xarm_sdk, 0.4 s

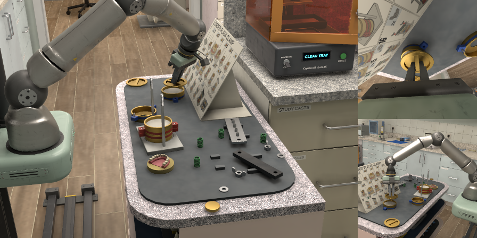R 511 362 85, -28 29 -91, -71 -70 0, 10. Base. Camera 283 -1300 741, 13 89 -44, 99 -15 -3
arm.set_servo_cartesian([511.1, 362.0, 84.7, -179.7, 24.0, -45.5])
arm.set_gripper_position(80)
base.move(0.0, 0.0, 0.0)

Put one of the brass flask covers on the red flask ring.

arm.set_servo_cartesian([517.0, 264.7, 91.6, -179.9, 24.0, -31.4])
arm.set_gripper_position(3)
base.move(0.0, -0.1, 0.0)
